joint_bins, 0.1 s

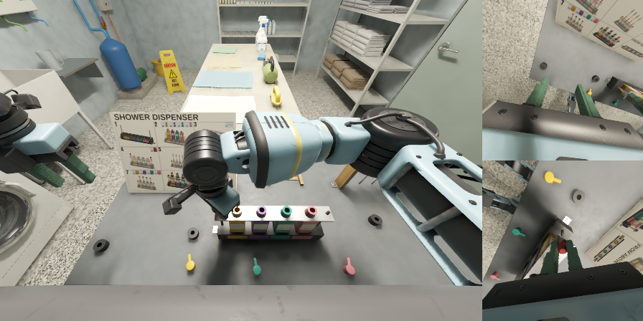R joints 112 4 -92 105 87 -89 -39, 367 58 929, 1 -1 -100, 65 76 0, 16. L joints 127 76 -84 124 -77 102 -122, 381 357 1055, 1 -1 -100, 15 -99 1, 52. Torso joints 426. Base. Head 0 48. Camera 181 0 1334, 67 0 -74, 0 -100 0

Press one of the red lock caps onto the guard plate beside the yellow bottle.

127 128 127 128 127 129 128 1 128 128 128 128 128 128 128 121 128 128 128 128 128 128
